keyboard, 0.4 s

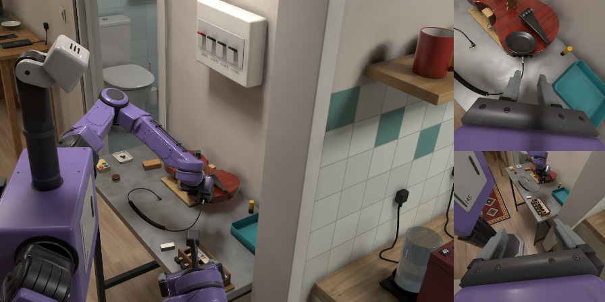R -45 755 817, -15 54 83, 95 -16 27, 94. L -35 986 1445, 18 80 57, 96 -2 -28, 36. Base. Camera 1123, 2 49 87, 100 -5 0

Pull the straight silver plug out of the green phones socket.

L> a5 f14 w4 k1 q5 j1
